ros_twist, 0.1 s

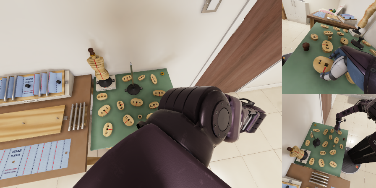R 106 -369 30, -21 37 -91, 87 50 0, 30, tips 13 9 104, 13 68 105, 5 37 58, -8 34 52, -17 33 47. Base. Head -49 61. Camera 92 -54 730, 32 -37 -87, -76 -65 0

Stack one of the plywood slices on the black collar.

twist: {linear: {x: 0.122, y: 0.052, z: 0.198}, angular: {x: 0.00, y: 0.00, z: -0.96}}
gripper: {position: 0.015}
thumb: {thumb_x: 0.000, thumb_y: 0.000, thumb_z: 0.000}
index: {index_x: 0.000, index_y: 0.000, index_z: 0.000}
middle: {middle_x: 0.000, middle_y: 0.000, middle_z: -0.018}
ring: {ring_x: 0.001, ring_y: -0.001, ring_z: -0.009}
little: {little_x: -0.005, little_y: 0.001, little_z: -0.017}
cmd_vel: {linear: {x: 0.000, y: 0.000}, angular: {z: 0.00}}
head: {pan: 0.00, tilt: 0.00}
